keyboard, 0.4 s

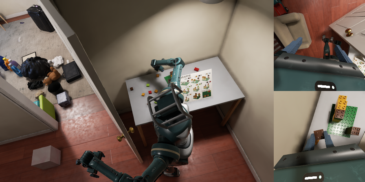R 49 1500 1260, 34 88 32, 68 0 -73, 30. L -396 1134 225, 0 100 0, 20 0 98, 110. Base. Camera 1625, -12 82 55, 99 14 0

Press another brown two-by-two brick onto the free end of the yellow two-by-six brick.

R> d92 r12 e14 x30
